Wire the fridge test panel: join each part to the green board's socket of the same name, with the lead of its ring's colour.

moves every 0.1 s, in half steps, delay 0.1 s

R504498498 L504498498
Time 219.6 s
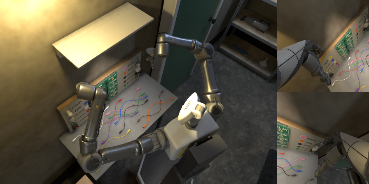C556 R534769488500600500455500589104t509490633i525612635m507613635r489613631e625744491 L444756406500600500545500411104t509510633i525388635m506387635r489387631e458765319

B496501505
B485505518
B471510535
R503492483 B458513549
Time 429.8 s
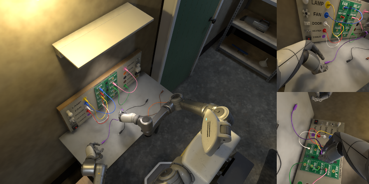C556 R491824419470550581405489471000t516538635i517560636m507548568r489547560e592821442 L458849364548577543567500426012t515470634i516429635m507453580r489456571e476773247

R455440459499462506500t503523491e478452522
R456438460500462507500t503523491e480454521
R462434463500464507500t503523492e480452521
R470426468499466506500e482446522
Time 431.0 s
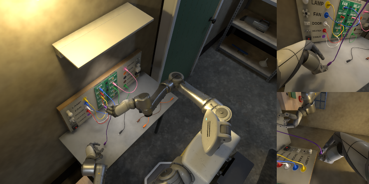C556 R472774398421546541448484416000t516538635i517560636m507548568r489547560e582779458 L458849364548577543567500426012t515470634i516429635m507453580r489456571e476774247

R502482497500490500500t503520493i503482493m500500499 L518526529
R503512499t503518494i503484494 L521534538
R502532501t502512496i501490496 L524536542
R503538499 L521532536
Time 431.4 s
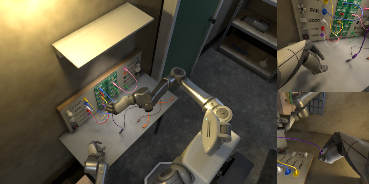C556 R471769397418546534455484412000t516538635i518560636m507549568r489547560e583773460 L461855370548577543567500426012t515470634i516429635m507453580r489456571e476784250

R503532499 L517524526
R505518499i502489497 L513512513
R505504499
hold
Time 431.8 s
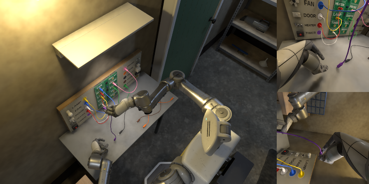C556 R471776397418546534455484412000t516538635i517561636m507549567r489547560e584779459 L464861376548577543567500426012t515470634i516429635m507453580r489456571e477794253

hold
L502498501
hold
hold
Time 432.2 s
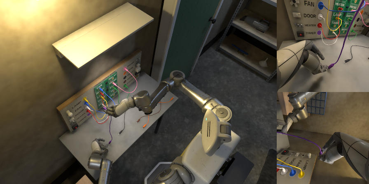C556 R471776397418546534455484412000t516538635i518561637m507548567r489547560e584779459 L464861376548577543567500426012t515470634i516429635m507453580r489456571e477794253

R507496500
hold
R504498500
hold
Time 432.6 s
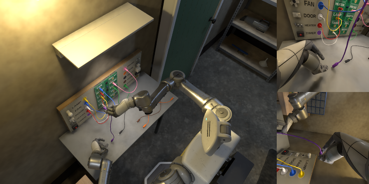C556 R471776397418546534455484412000t516538635i518561637m507548567r489547560e584779460 L464861376548577543567500426012t515470634i516429635m507453580r489456571e477794253

hold
hold
hold
hold
